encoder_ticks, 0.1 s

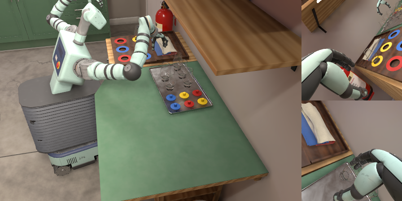R joints 117 84 -47 105 124 -111 76, 599 -246 172, 0 0 -100, 99 17 0, 66, tips 13 0 104, 18 79 106, 3 78 105. L joints 145 143 -71 117 162 -89 9, 396 387 222, 34 -25 -91, -73 53 -42, 52, tips 13 -7 105, 18 -71 106, 4 -72 106. Torso joints 30. Base. Camera 3 -1502 943, 30 70 -65, 92 -40 0
3376,3009,1514,3239,3463,782,2913,66,13,0,104,18,79,106,3,78,105,3697,3673,1245,3384,3897,1041,2153,52,13,-7,105,18,-71,106,4,-72,106,30,0,0,2048

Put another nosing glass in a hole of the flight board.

3326,3077,1544,3221,3477,813,2819,66,13,0,104,18,79,106,3,79,105,3697,3673,1245,3384,3896,1041,2153,52,13,-7,105,18,-72,106,4,-72,106,30,0,0,2048
